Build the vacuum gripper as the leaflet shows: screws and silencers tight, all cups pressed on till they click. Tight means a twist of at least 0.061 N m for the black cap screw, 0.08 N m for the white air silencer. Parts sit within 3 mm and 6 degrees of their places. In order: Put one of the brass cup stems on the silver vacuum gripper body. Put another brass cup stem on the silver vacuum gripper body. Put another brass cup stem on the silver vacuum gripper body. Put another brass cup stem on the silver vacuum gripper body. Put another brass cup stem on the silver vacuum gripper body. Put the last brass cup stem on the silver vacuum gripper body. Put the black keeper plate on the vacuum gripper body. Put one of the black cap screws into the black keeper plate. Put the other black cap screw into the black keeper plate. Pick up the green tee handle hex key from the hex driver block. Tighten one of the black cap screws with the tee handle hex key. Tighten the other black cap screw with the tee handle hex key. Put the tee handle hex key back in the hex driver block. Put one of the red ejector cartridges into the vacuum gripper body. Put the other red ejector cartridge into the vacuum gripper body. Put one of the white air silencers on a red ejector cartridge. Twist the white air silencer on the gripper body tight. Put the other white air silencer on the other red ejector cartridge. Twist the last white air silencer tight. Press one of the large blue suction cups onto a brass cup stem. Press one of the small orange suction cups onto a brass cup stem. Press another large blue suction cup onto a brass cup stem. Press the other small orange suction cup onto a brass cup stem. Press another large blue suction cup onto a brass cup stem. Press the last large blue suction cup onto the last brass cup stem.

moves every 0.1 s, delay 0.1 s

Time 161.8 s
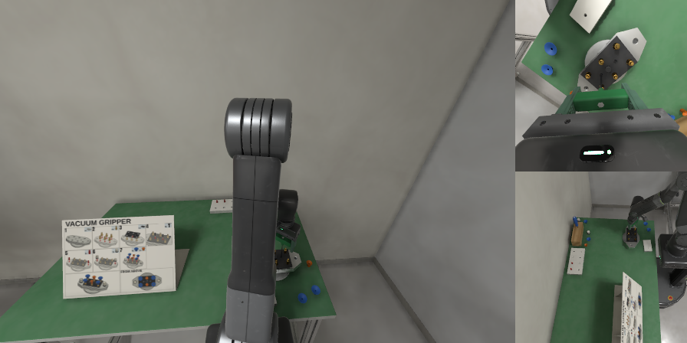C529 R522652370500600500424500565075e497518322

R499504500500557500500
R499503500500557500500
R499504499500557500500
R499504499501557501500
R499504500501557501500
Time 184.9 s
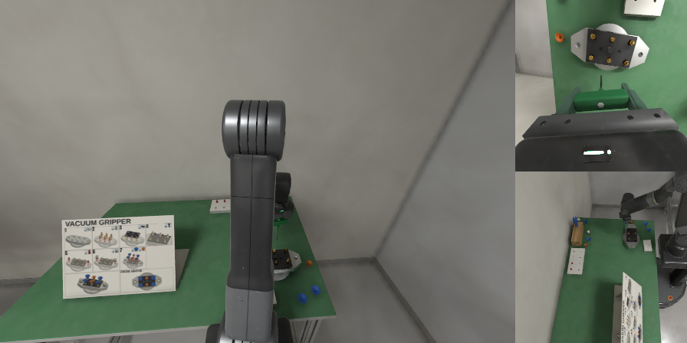C529 R517644389500600500407500464075e495519325

R485499563501473500500
R485499563501473501500
R484499563501473501500
R485499562501474500500
R485499562501474500500
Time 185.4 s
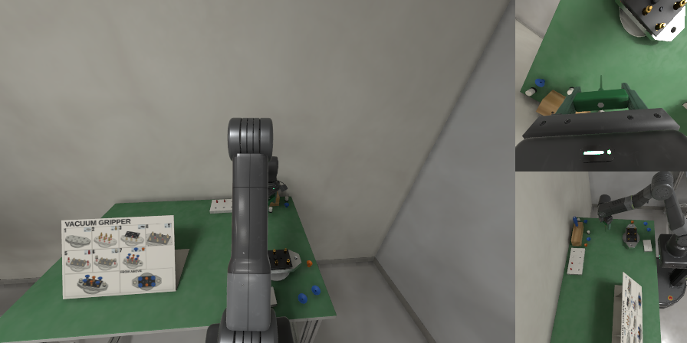C529 R508643424500600500436500423075e492531347

R485498563501473500500
R485499563500473500500
R484499562500473500500
R485500561501474500500
R487502556502477500500
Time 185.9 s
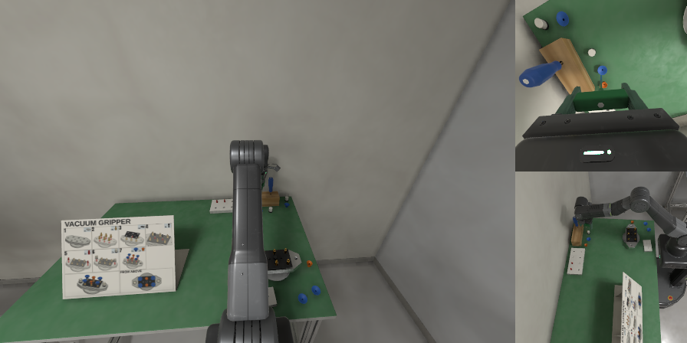C529 R500643458500600499482499402075e488552369

R489504547501480500500
R492506531501486500500
R496508516501493500500
R499504506
hold
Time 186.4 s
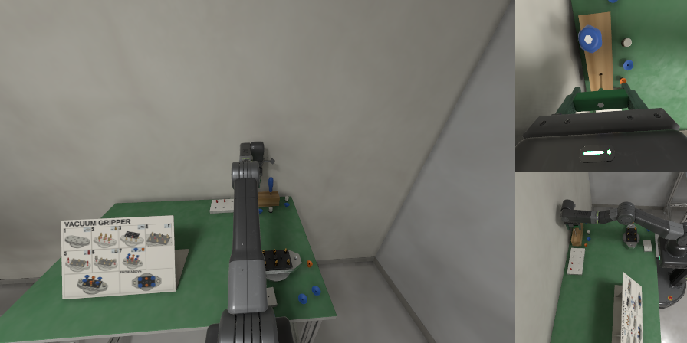C529 R496647476500600500509500400075e485577384

hold
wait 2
R500499498500499500500
hold
R500498498
hold
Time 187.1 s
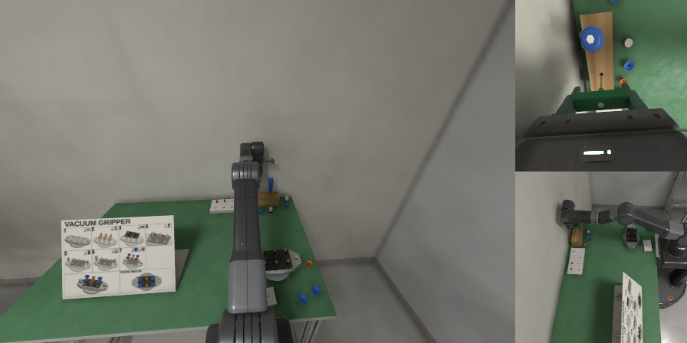C529 R496647477500600500509500400075e485578384

hold
hold
R500501499
R501503499
R501504499
R500504499
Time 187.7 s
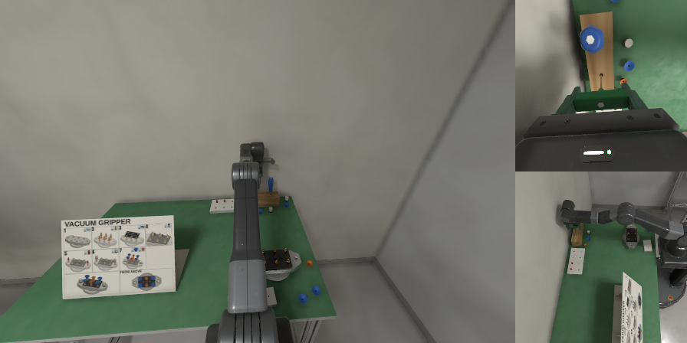C529 R496647477500600500509500400075e485578385

R500505498
R500505498
R500504499
R500504499
R500503499
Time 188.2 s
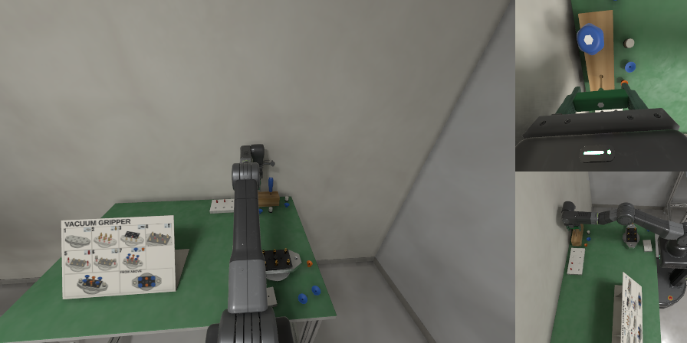C529 R496651477500600500509500400075e485579385

R500501499
hold
hold
R500503498
R500508498
R500514499
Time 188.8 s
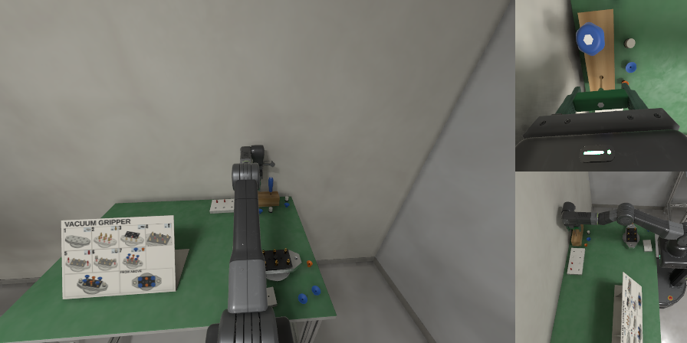C529 R496652477500600500509500400075e485579385

R500518499
R500521499
R500520499
R500515498
R500510499500501500514
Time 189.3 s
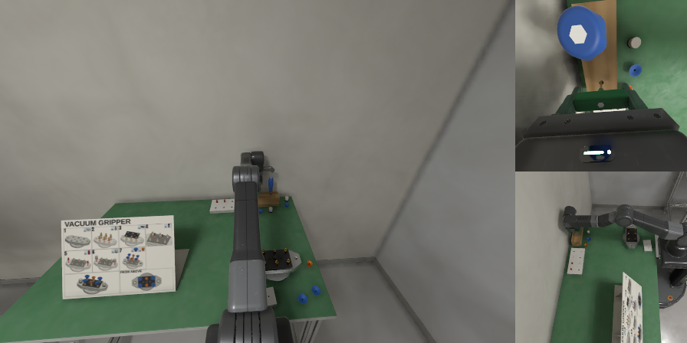C529 R496662477500600500509500400075e485583386

R501505499
R501501499500500500500
hold
hold
hold
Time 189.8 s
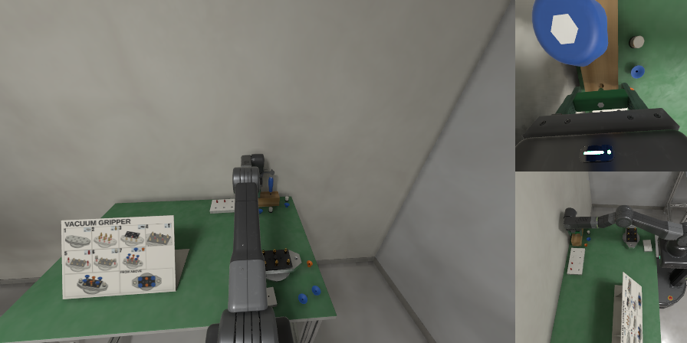C529 R496665477500600500509500400075e485584387

hold
hold
R499498499
R499493499
R500486499
R500478498
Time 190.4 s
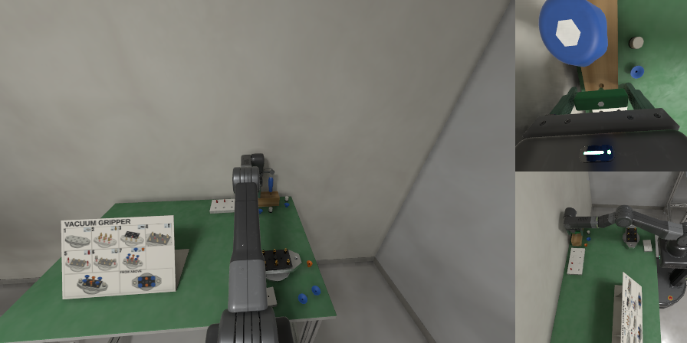C529 R496663477500600500509500400089e485583386

R500473498
R500470499500499500500
R498471498501497500460
R492473492502492500460
R484477484502486499460
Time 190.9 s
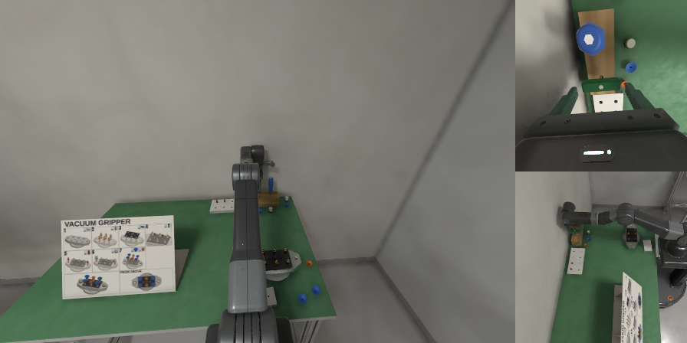C529 R496650476500600500511500401089e485578385

R472488473503480499500
R462501465504475499460
R456510462505473498461
R452516465505472497500
R448519475505472497500
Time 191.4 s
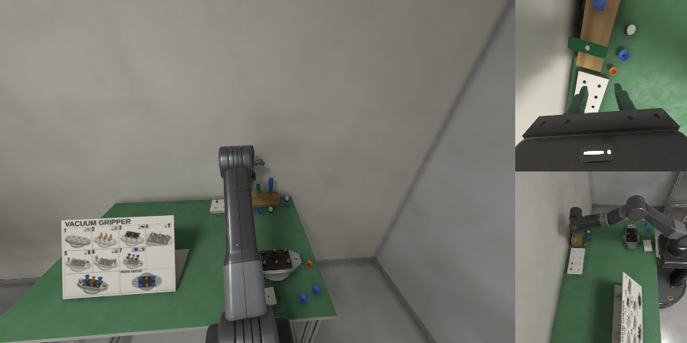C529 R480647462500600507548506412044e477556371

R444521488505472496500
R443520503505472495500
R444520515505471495500
R447520524505471495500
R450521528505473495500
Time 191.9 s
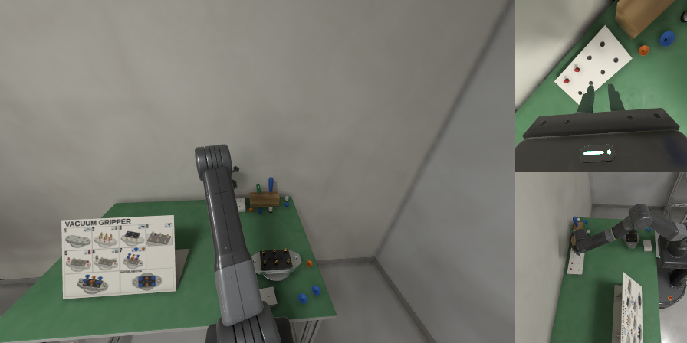C529 R450658459502598518587507451025e462557368

R458522527504476495500
R469523523504480495500
R483520515503487497500
R493514508502493499500
R500506503501497500500
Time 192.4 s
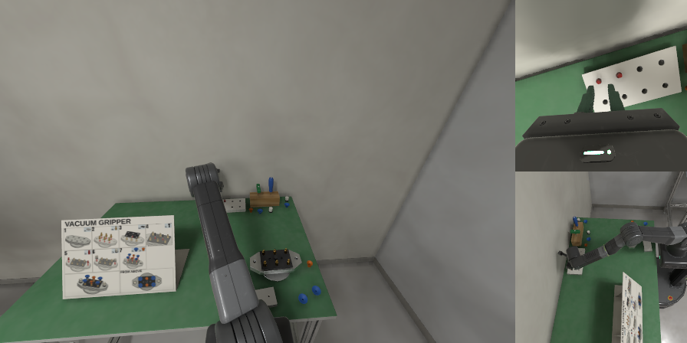C529 R430670471503597525599500489025e450576374

hold
hold
hold
hold
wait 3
R501501501
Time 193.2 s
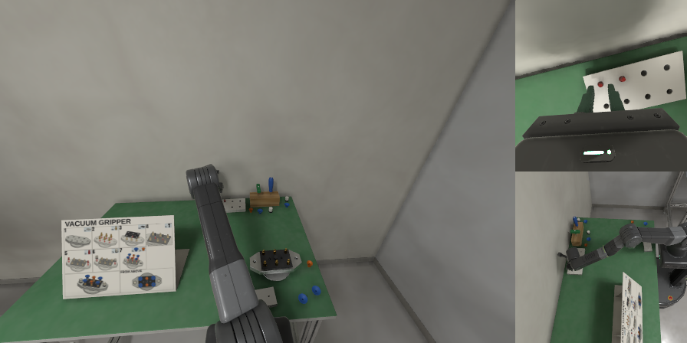C529 R429672472502597525600500492025e449578375

R501505502
R500511503
R500514503
R501512503
R501507502
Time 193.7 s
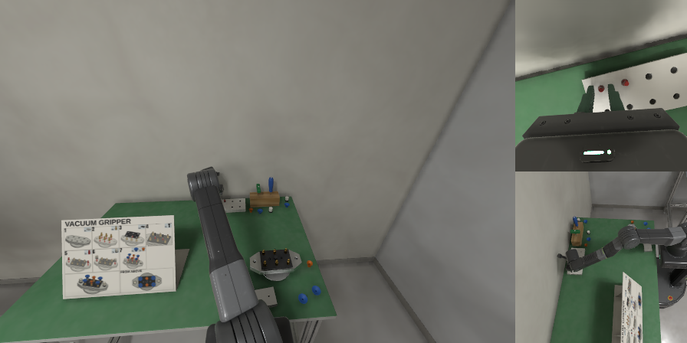C529 R429677474502597525600500492025e449582377

hold
hold
R501499499500500500475
hold
hold
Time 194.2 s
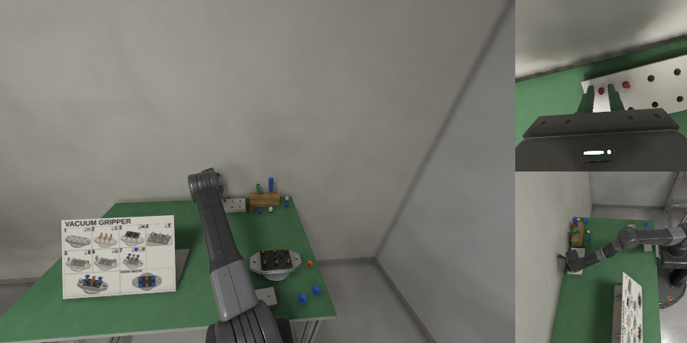C529 R429679475502597525600500492025e449584378

hold
hold
hold
R501497499
R501491499
R501485498
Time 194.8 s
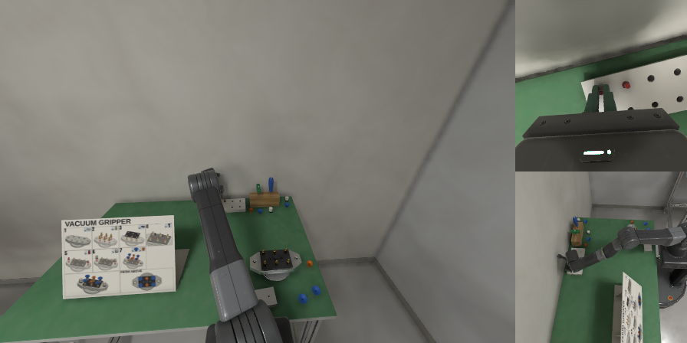C529 R429679475502597525600500492008e449584378

R505478495
R511475490
R523476479
R533481469
R539485463
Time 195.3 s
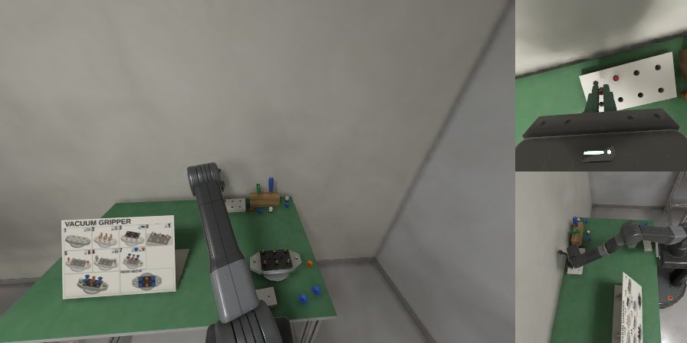C529 R434668470502597526600500492008e452572373

R540488461
R540490461
R540490461
R541490462
R541490461
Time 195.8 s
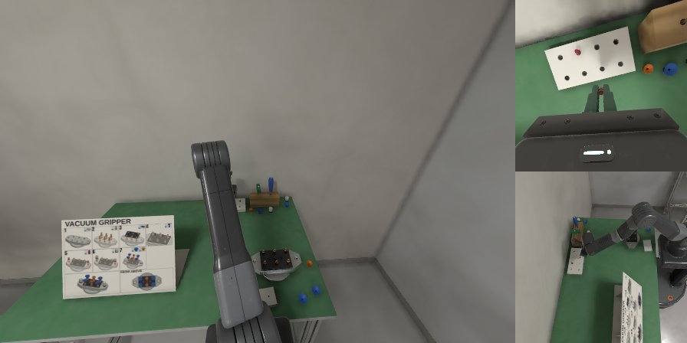C529 R455662450502597526600500492008e464549362

R540490461
R540490461
R540491462
R540491462
R540491462
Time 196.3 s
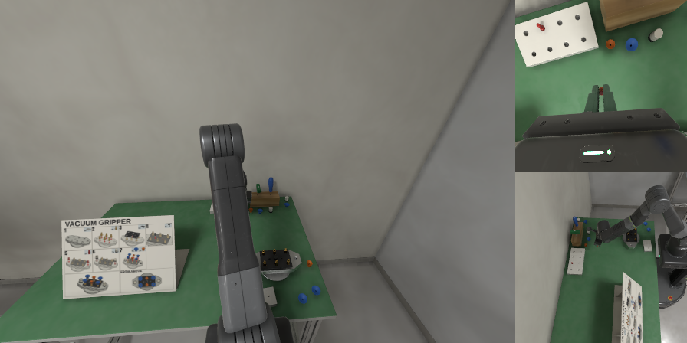C529 R477657430502597526600500492008e476535350

R540490461
R540490461
R540491461
R540492461
R540492461
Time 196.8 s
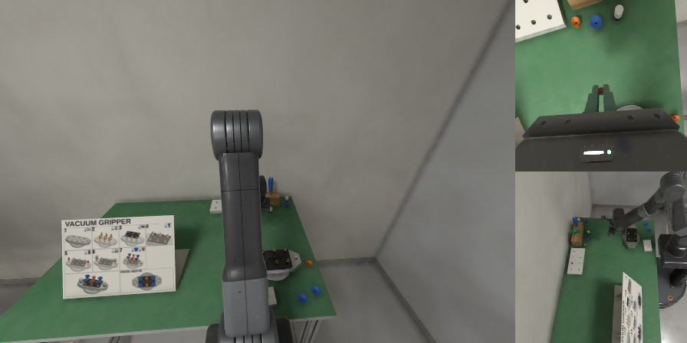C529 R499652409502597526600500492008e487525336

R540494461
R540496461
R540500462
R540505462
R539513463
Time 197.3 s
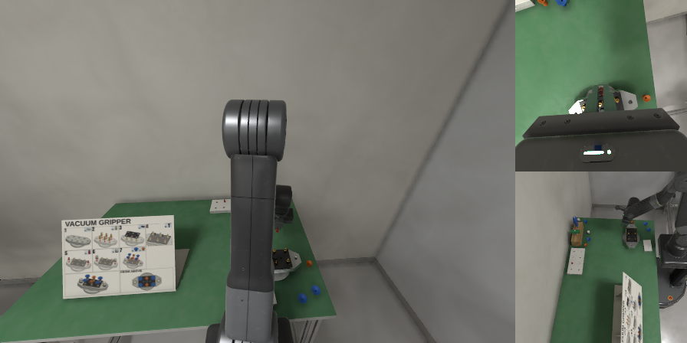C529 R521650389502597526600501492008e497519323

R536520465
R528530473
R519536482
R510531490
R503520496
